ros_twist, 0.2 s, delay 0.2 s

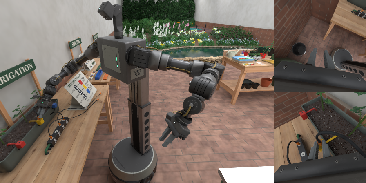R 647 -288 167, 64 37 -68, 50 -86 1, 14. L 257 597 331, 51 -26 -82, -46 -89 0, 24. Base. Camera 624 860 831, -56 -67 -48, -75 66 -3

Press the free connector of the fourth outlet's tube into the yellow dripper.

right_twist: {linear: {x: 0.000, y: 0.000, z: -0.011}, angular: {x: 0.00, y: 0.00, z: 0.00}}
right_gripper: {position: 0.000}
left_twist: {linear: {x: 0.000, y: 0.000, z: 0.000}, angular: {x: 0.00, y: 0.00, z: 0.00}}
left_gripper: {position: 0.024}
cmd_vel: {linear: {x: 0.000, y: 0.000}, angular: {z: 0.00}}
